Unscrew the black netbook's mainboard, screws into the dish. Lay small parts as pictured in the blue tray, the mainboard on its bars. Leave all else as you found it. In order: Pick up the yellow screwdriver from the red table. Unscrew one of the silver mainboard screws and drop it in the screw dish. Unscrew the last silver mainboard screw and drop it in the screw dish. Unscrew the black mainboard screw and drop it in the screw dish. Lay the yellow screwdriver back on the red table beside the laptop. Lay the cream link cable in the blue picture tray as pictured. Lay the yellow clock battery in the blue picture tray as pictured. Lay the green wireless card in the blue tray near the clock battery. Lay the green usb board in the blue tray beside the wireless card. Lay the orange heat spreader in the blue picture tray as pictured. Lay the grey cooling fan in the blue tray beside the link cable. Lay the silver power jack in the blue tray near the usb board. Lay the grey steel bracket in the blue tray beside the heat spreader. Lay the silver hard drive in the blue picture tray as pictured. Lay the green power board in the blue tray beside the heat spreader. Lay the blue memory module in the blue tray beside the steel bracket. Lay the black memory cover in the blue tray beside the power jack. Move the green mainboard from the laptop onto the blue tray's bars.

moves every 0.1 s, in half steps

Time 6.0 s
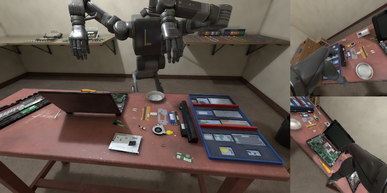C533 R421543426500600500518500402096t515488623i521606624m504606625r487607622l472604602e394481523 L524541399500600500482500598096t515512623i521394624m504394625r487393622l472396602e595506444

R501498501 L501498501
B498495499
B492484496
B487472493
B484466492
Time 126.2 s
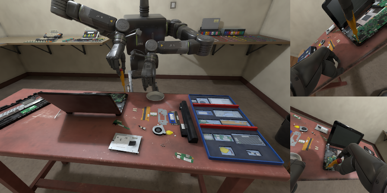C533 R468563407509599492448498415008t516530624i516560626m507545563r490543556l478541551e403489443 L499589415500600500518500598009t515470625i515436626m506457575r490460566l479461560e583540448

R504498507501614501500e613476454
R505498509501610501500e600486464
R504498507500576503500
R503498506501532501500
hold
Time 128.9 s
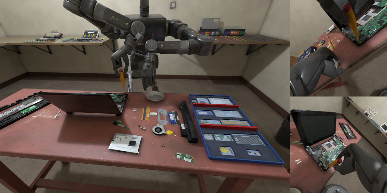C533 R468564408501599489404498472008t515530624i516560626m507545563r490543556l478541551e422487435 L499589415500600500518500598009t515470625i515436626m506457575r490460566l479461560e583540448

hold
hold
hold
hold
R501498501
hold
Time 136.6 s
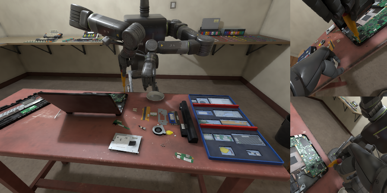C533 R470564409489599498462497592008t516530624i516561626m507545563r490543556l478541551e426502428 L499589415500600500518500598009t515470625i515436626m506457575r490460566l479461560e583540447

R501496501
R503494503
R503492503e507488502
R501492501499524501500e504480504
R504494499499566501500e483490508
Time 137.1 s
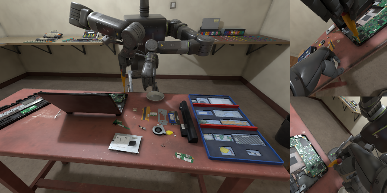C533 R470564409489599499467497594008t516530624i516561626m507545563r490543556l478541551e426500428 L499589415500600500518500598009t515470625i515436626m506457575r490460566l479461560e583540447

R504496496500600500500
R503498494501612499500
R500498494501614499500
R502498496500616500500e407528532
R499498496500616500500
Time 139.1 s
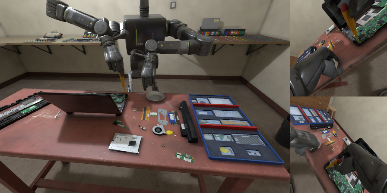C533 R468564406511599502533498406008t515530624i516561626m507545563r490543556l478541551e385493458 L499589415500600500518500598009t515470625i515436626m506457575r490460566l479461560e583540447

R497496506499602501500
R500498508500612500500
R503496509499614501500
R501498510500614503500e618468433
R501498510501616501500e618472444
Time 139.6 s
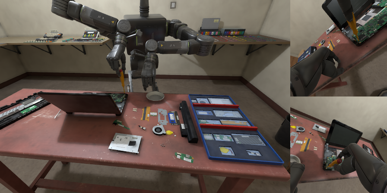C533 R468563407508599491443497418008t515530624i516561626m507545563r490543556l478541551e405489442 L499589415500600500518500598009t515470625i515436626m506457575r490460566l479461560e583540447

R504498510501616501500e613476457
R504498510501602501500e589488469
R504498507501562501500
hold
hold
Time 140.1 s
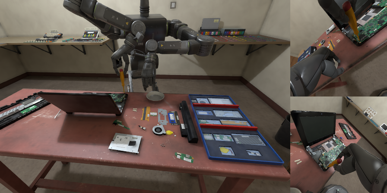C533 R468563408501599488404497472008t515530624i516561626m507545563r490543556l478541551e422487435 L499589415500600500518500598009t515470625i515436626m506457575r490460566l479461560e583540447

hold
hold
hold
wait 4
R503498503
hold
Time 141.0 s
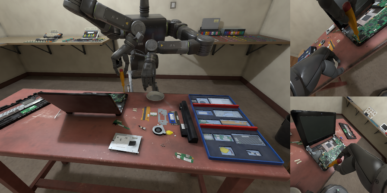C533 R468563408501599489404497472008t515530624i516561626m507545563r490543556l478541551e422487435 L499589415500600500518500598009t515470625i515436626m506457575r490460566l479461560e583540447

hold
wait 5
R501502501
R501504501
R501504501
hold
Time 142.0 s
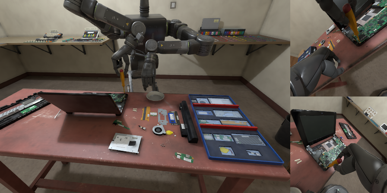C533 R468564408501599489404497472008t515530624i516560626m507545563r490543556l478541551e423487435 L499589415500600500518500598009t515470625i515436626m506457575r490460566l479461560e583540447

hold
hold
hold
hold
hold
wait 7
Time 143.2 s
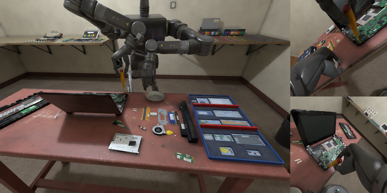C533 R468564408501599489404497472008t515530624i516560626m507545563r490543556l478541551e423487435 L499589415500600500518500598009t515470625i515436626m506457575r490460566l479461560e583540447

R500496503
R500492503
R499492501
hold
R500502500
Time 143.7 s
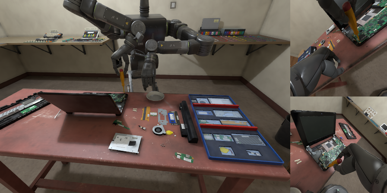C533 R468563408501599489404497472008t515530624i516560626m507545563r490543556l478541551e422487435 L499589415500600500518500598009t515470625i515436626m506457575r490460566l479461560e583540447

R501506501
hold
hold
hold
hold
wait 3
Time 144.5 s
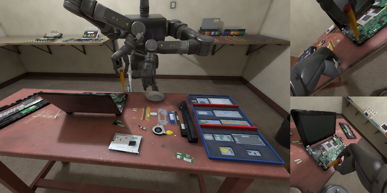C533 R468564408501599489404497472008t515530624i516560626m507545563r490543556l478541551e423487435 L499589415500600500518500598009t515470625i515436626m506457575r490460566l479461560e583540447

R500496503
R500494503
R501494501
R503496503
R503500503
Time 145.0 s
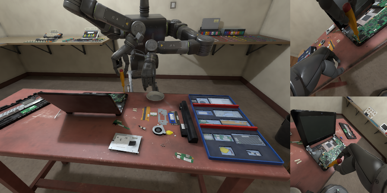C533 R468564408501599489404497472008t515530624i516560626m507545563r490543556l478541551e422487435 L499589415500600500518500598009t515470625i515436626m506457575r490460566l479461560e583540447

R503504503
hold
hold
hold
hold
hold
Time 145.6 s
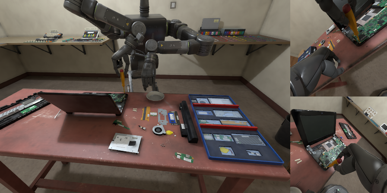C533 R468564408501599489404497472008t515530624i516560626m507545563r490543556l478541551e423487435 L499589415500600500518500598009t515470625i515436626m506457575r490460566l479461560e583540447

hold
hold
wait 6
R500496503
R500494503
R500494500
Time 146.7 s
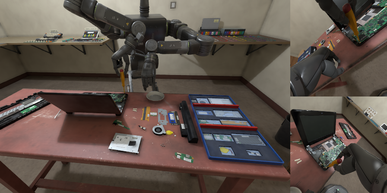C533 R468564408501599489404497472008t515530624i516560626m507545563r490543556l478541551e423487435 L499589415500600500518500598009t515470625i515436626m506457575r490460566l479461560e583540447

hold
R500500500
R500504503
R500504503
hold
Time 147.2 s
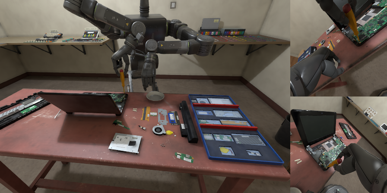C533 R468564408501599489404497472008t515530624i516560626m507545563r490543556l478541551e423487435 L499589415500600500518500598009t515470625i515436626m506457575r490460566l479461560e583540447

hold
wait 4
R501496501
R501494501
R501494504
hold
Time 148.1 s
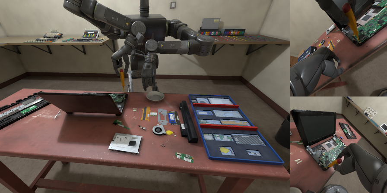C533 R468564408501599489404497472008t515530624i516560626m507545563r490543556l478541551e423487435 L499589415500600500518500598009t515470625i515436626m506457575r490460566l479461560e583540447

R501500504
R500504503
hold
hold
hold
hold
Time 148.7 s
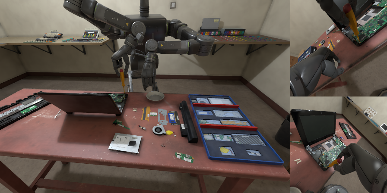C533 R468564409501599489404497472008t515530624i516560626m507545563r490543556l478541551e422487435 L499589415500600500518500598009t515470625i515436626m506457575r490460566l479461560e583540447

hold
hold
hold
hold
hold
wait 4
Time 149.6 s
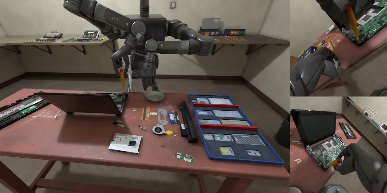C533 R468564409501599489404497472008t515530624i516560626m507545563r490543556l478541551e422487435 L499589415500600500518500598009t515470625i515436626m506457575r490460566l479461560e583540447

hold
hold
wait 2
R501498501
R501494501
hold
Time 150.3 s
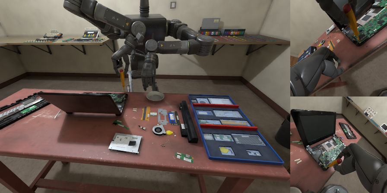C533 R468564408501599489404498472008t515530624i516560626m507545563r490543556l478541551e422487435 L499589415500600500518500598009t515470625i515436626m506457575r490460566l479461560e583540447

hold
R500500500
R500504500
hold
hold
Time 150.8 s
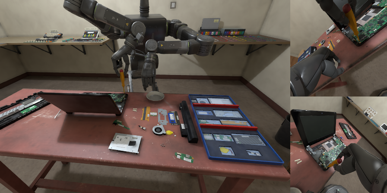C533 R468564408501599489404497472008t515530624i516560626m507545563r490543556l478541551e422487434 L499589415500600500518500598009t515470625i515436626m506457575r490460566l479461560e583540447

hold
hold
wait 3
R500498503
R500494503
R501494504
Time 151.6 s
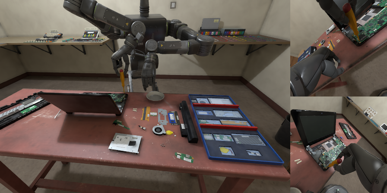C533 R468564408501599489404498472008t515530624i516560626m507545563r490543556l478541551e422487435 L499589415500600500518500598009t515470625i515436626m506457575r490460566l479461560e583540447

hold
R501500504
R501504504
hold
hold
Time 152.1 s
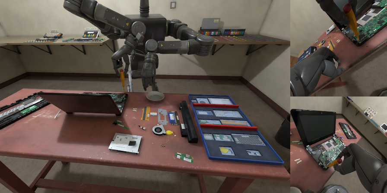C533 R468564409501599489404497472008t515530624i516560626m507545563r490543556l478541551e422487434 L499589415500600500518500598009t515470625i515436626m506457575r490460566l479461560e583540447

hold
hold
hold
hold
hold
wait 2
